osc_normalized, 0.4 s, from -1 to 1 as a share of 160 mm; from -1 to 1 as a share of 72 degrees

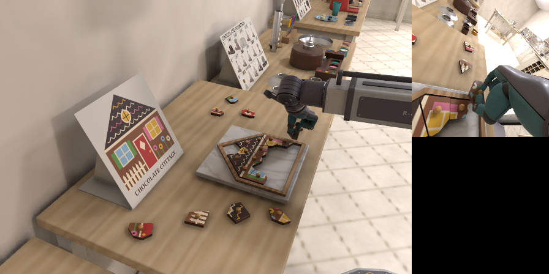R 543 78 67, 2 0 -100, -4 -100 0, 0, tips 17 36 104, 19 58 104, 7 32 71, -8 28 65, -17 31 57. Base. Camera 29 1027 721, 59 -59 -55, -69 -72 4

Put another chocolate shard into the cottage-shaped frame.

[-0.148, 0.163, -0.105, 0.004, 0.002, -0.042, 1.00, 0.000, 0.000, 0.000, 0.000, 0.000, 0.000, 0.000, 0.000, 0.000, 0.000, 0.000, 0.000, 0.000, 0.000, 0.000, 0.000, 0.000, 0.000]
